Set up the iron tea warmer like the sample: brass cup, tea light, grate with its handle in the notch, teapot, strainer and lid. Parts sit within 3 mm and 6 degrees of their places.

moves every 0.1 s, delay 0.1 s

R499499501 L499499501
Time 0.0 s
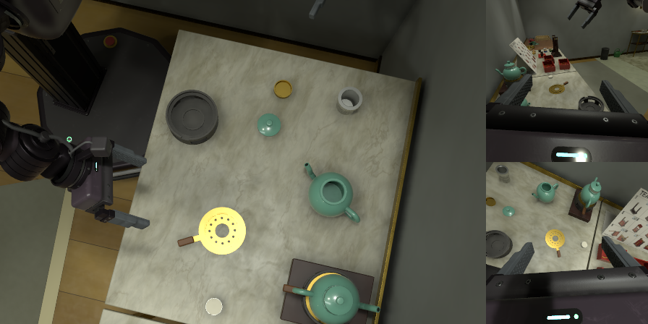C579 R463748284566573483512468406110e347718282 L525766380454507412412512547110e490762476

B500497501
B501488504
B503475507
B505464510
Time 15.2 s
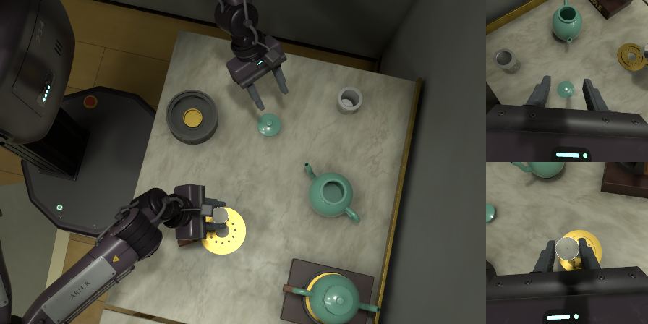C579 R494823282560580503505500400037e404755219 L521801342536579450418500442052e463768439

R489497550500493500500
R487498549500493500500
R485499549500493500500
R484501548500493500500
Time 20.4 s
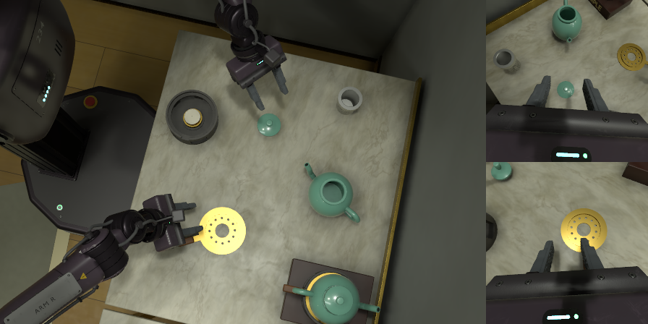C579 R478828279557580518531500405043e388745214 L521800342536579450418500442052e463768439

R473517470500501500500
R484517481
R494513491
R498507497
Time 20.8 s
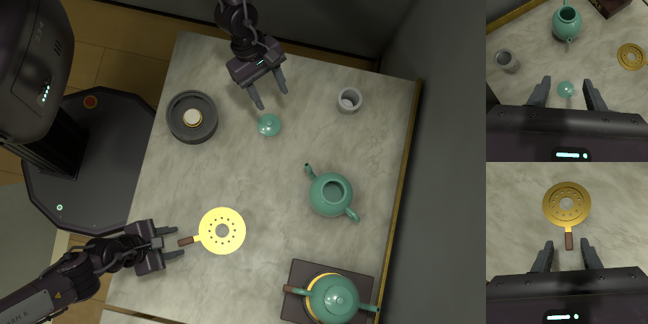C579 R468835268557580518530500404043e377737214 L521800342536579450418500442052e463768439

hold
hold
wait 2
R504508501
R510516502
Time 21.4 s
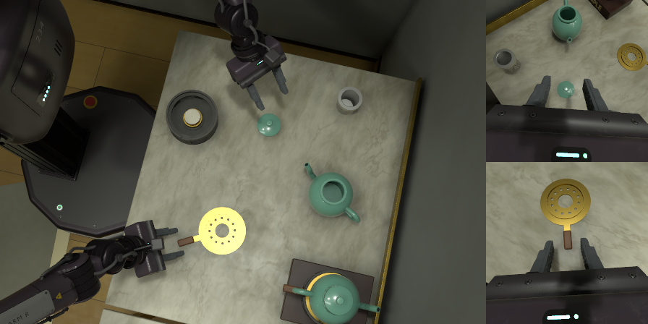C579 R468836268557580518530500404043e378738214 L521800342536579450418500442052e463768439

R512519503
R511517503500501500464
R507512502
R503506501
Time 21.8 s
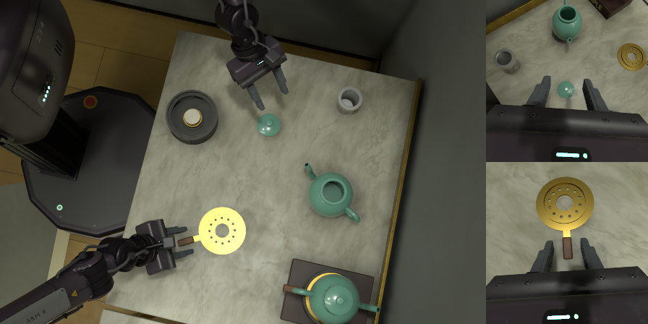C579 R473842269557580518529500404043e384745214 L521801342536579450418500442052e463768438

R500503499
R499501499
hold
R499500500500500500492
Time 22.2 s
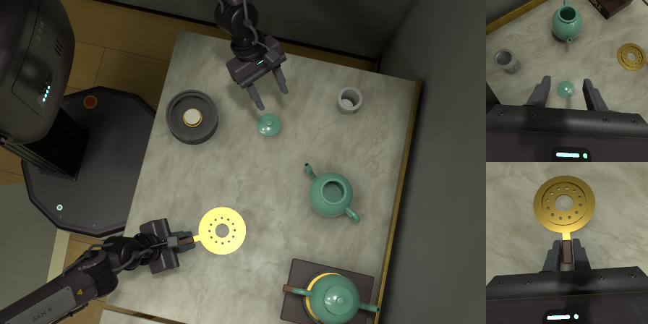C579 R475845270557580517529500404018e385747214 L521800342536579450418500442052e463768439

R499500500500500500492
R499498500500499500492
R499491500500498500500
R499483503500495499500
R498479512501490499500
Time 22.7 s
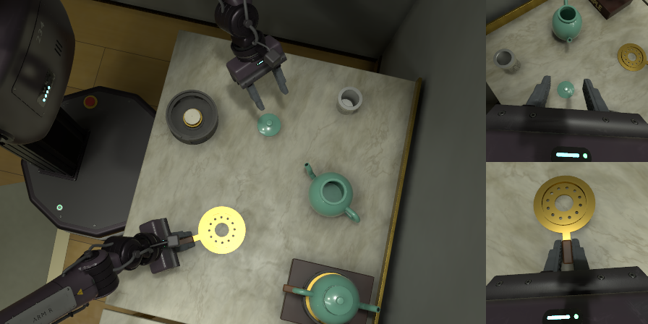C579 R475843270557580518530500405015e385746214 L521801342536579450418500442052e463768439

R497476522501486499500
R497477528500483499500
R497482532500482499500
R497485534501483499500e520507502
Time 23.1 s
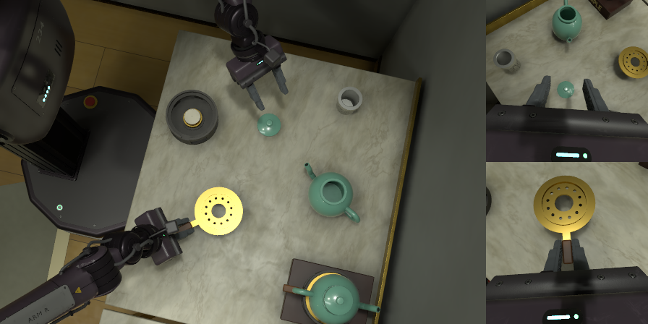C579 R474835277553580527546500411015e385743214 L521800342536579450418500442052e463768439

R496486534501483499500
R496487534501482499500
R496490534500483500500
R496491535500483500500
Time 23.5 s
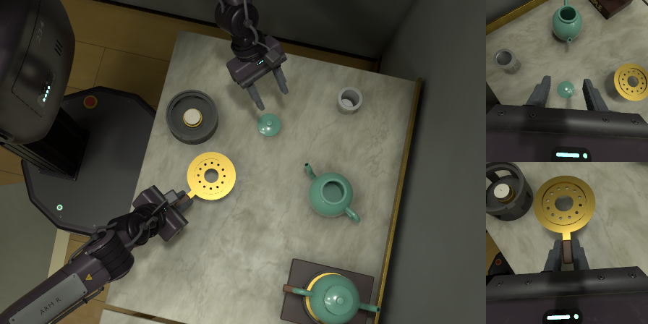C579 R473828294542580543571500429015e391746214 L521801342536579450418500442052e463768439

R496492536501483499500
R495494535501483499500
R495496535501483499500
R496500534501483499500
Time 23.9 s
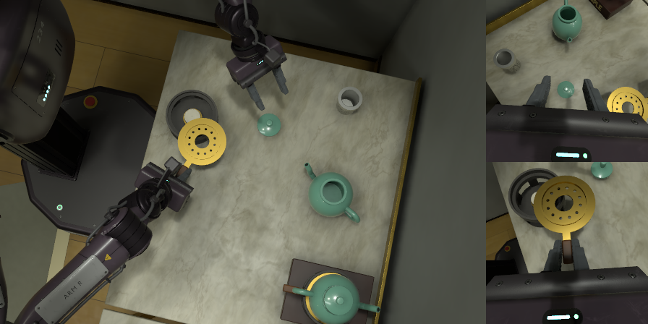C579 R472825309531580551585500448015e403751217 L521801342536579450418500442052e463768439

R496505531501484500500e536510516
R496509520501488500500e527508514
R497509509501492499500
R497506502
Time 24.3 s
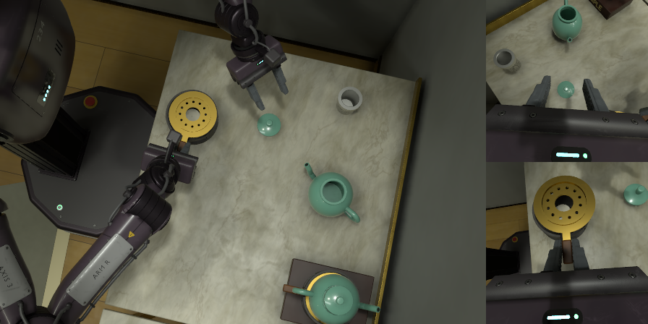C579 R471827324516580557596500473015e416756223 L522801342536579450418500442052e463768439

hold
R498499499501500500500
hold
hold
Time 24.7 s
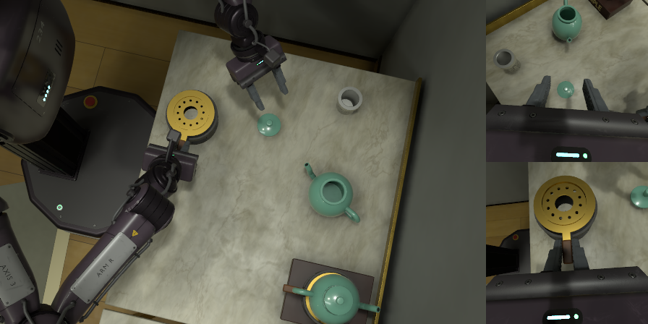C579 R470828324514580558597500476015e416756223 L521800342536579450418500442052e463768438

hold
hold
R499504499
R499508499
R499509500
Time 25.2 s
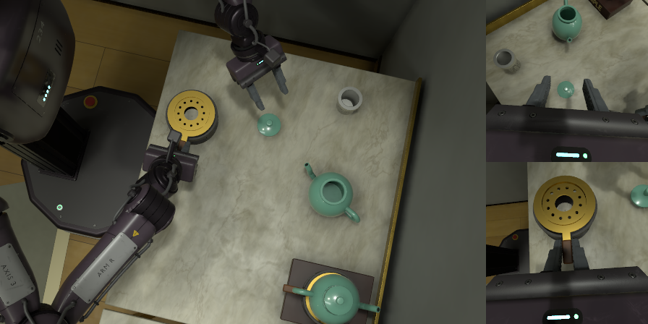C579 R470830324514580558597500476015e416757224 L521801342536579450418500442052e463768439

R499507500
R499505499
R499504499
hold
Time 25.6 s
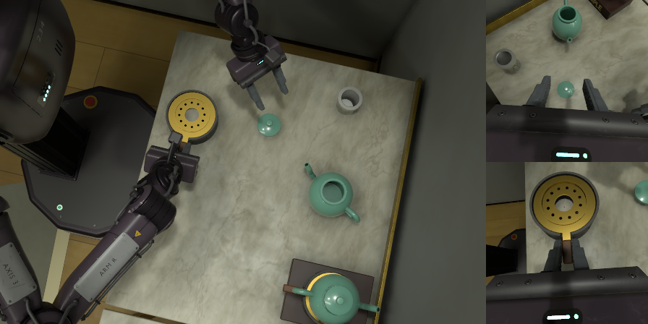C579 R470833324515580558597500476015e417758224 L521801342536579450418500442052e463768439

hold
R498501499500500500515 L503502490500498499534
L510504480500495499500
L517506469500492500500
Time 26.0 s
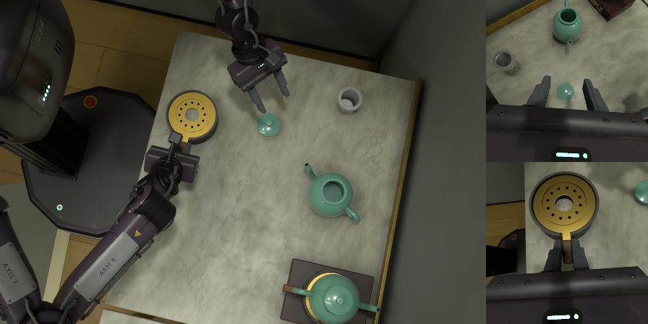C579 R470833325515580558597500476015e417758224 L523801339537578450420500440052e463769437

L523508460499490500500
L525510457499490499500
L525511457500489499500
L526512458500489499500
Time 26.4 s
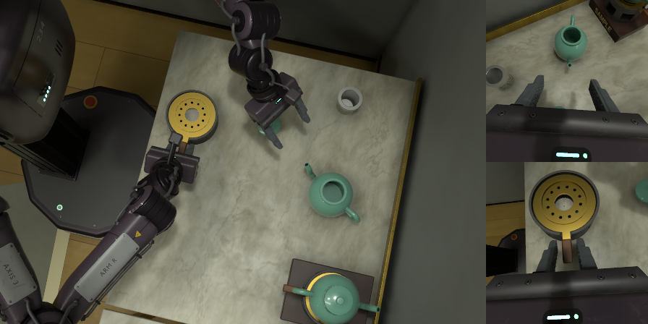C579 R470834324514580558597500476030e416759224 L532805324543578455428500431073e471772421

R499497499 L526513459499489498500
R499489499 L527515462499489498500
R498479496500502500500 L526517465500490499500
R496473481500507500500 L519516475500492499500
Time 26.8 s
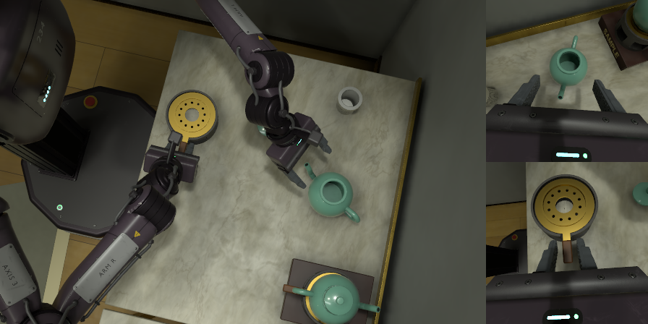C579 R470832324515580559597500476030e416758224 L545811306551577462440500420086e475771402

R494471465499511500500 L512512486499495498500
R493474455499513500500 L506506495499497499500
R493480455499513500500 L500501499
R494486464500510500500
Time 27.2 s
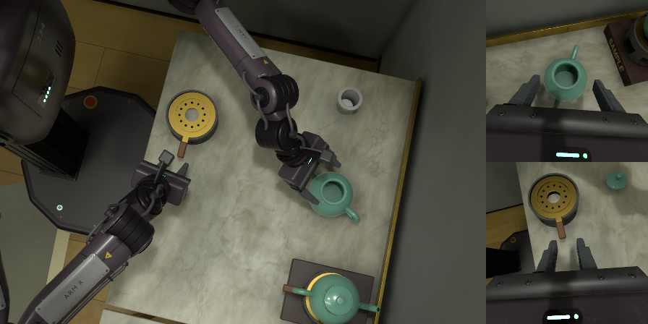C579 R468818308525581554591500459030e404748217 L551817299555577467448500415086e476770392

R496491475500506500500 L499500500
R498497487
R499500496
hold
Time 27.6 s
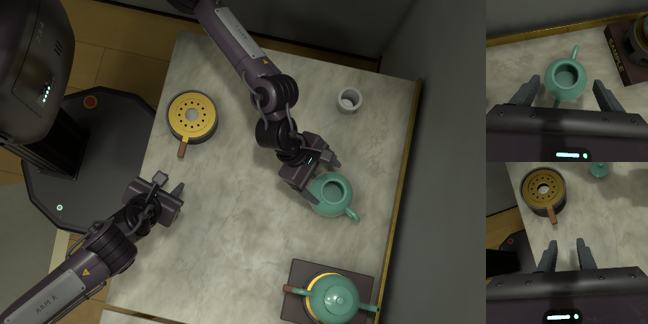C579 R467815299529581552588500452030e392742214 L551817299555577466448500415086e476770392

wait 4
L498499500
hold
hold
L498500500
hold
L501504498
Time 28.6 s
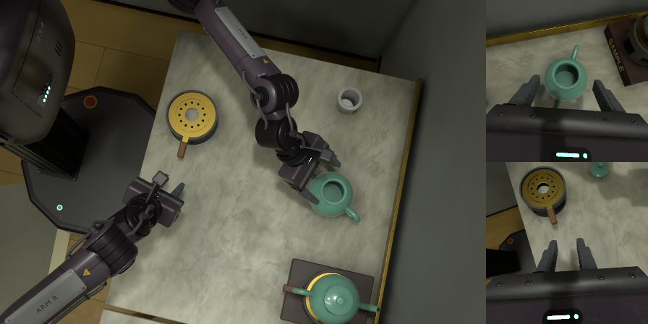C579 R467815299528581552588500452030e392742214 L551817299555577466448500415086e476770392

L506510494
L510515492
L511517492
L509514494500500499469
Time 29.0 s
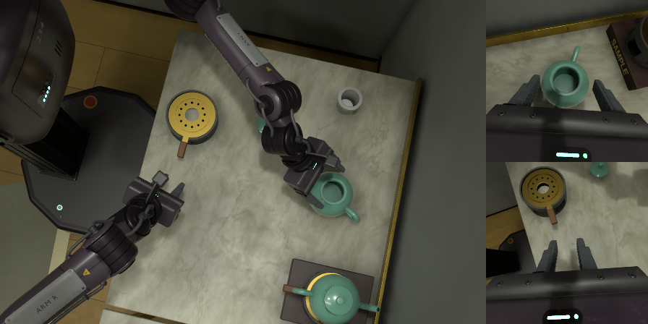C579 R467815299528581552588500452030e392742214 L555822297554577466448500415086e477769389

L504508496
L501503498
hold
hold
